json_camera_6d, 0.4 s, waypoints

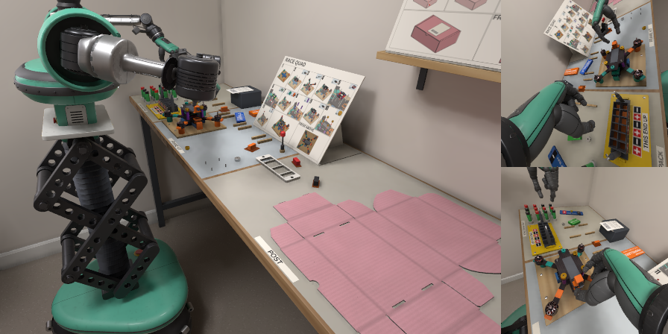R -202 -253 1271, -43 73 53, 28 -46 85, 23, tips 15 20 124, 15 74 125, 7 43 74, -10 40 66, -22 39 60. L -359 -437 1490, 1 88 47, -92 -17 35, 21, tips 15 -22 125, 16 -72 125, 6 -44 75, -10 -40 66, -21 -39 60. Base. Camera 494, -1 -88 -47
{"right": {"position": [-0.202, -0.253, 1.271], "rotation": [-0.858, -0.514, 0.003, 0.275, -0.455, 0.847], "gripper": 0.023, "thumb": [0.015, 0.020, 0.124], "index": [0.015, 0.074, 0.125], "middle": [0.007, 0.043, 0.074], "ring": [-0.010, 0.040, 0.066], "little": [-0.022, 0.039, 0.060]}, "left": {"position": [-0.359, -0.437, 1.490], "rotation": [-0.392, 0.435, -0.811, -0.920, -0.173, 0.352], "gripper": 0.021, "thumb": [0.015, -0.022, 0.125], "index": [0.016, -0.072, 0.125], "middle": [0.006, -0.044, 0.075], "ring": [-0.010, -0.040, 0.066], "little": [-0.021, -0.039, 0.060]}, "base": [0.000, 0.000, 0.000]}

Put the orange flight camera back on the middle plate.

{"right": {"position": [-0.201, -0.242, 1.275], "rotation": [-0.581, -0.808, 0.092, 0.625, -0.371, 0.687], "gripper": 0.023, "thumb": [0.015, 0.020, 0.124], "index": [0.015, 0.073, 0.125], "middle": [0.007, 0.044, 0.073], "ring": [-0.010, 0.040, 0.065], "little": [-0.021, 0.039, 0.059]}, "left": {"position": [-0.359, -0.438, 1.490], "rotation": [-0.392, 0.435, -0.810, -0.920, -0.173, 0.352], "gripper": 0.021, "thumb": [0.016, -0.022, 0.125], "index": [0.015, -0.071, 0.125], "middle": [0.005, -0.044, 0.075], "ring": [-0.010, -0.040, 0.067], "little": [-0.021, -0.039, 0.060]}, "base": [0.000, 0.000, 0.000]}
